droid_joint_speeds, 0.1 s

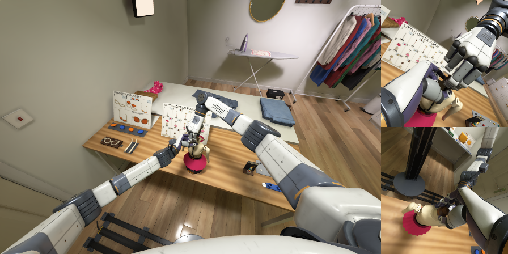R joints 65 14 -62 45 93 -102 -111, 582 -109 330, 0 0 -100, -76 65 0, 22, tips 14 28 124, 24 64 126, 6 66 126, -10 40 64, -21 39 57. L joints 36 20 -68 80 -9 -10 129, 583 -101 302, 8 -93 -35, -100 -9 0, 19, tips 15 -24 124, 15 -70 125, 6 -45 63, -10 -43 56, -22 -42 51. Torso joints 921. Base. Head -8 46. Camera 129 -12 893, 69 -10 -72, -14 -99 0

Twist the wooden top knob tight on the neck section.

[-0.37, 0.61, 0.23, 1.03, 0.13, 0.97, 1.77, 0.93, -0.006, 0.010, -0.011, 0.000, -0.011, -0.010, 0.000, 0.000, 0.000, 0.000, 0.000, -0.018, 0.000, 0.000, 0.000, 0.01, -0.01, -0.01, 0.00, 0.00, -0.02, 0.00, 0.96, 0.000, 0.000, 0.000, 0.000, 0.000, 0.000, 0.000, 0.000, 0.000, 0.000, 0.000, 0.000, 0.000, 0.000, 0.000, -0.002, 0.000, 0.000, 0.00, 0.00, 0.00]
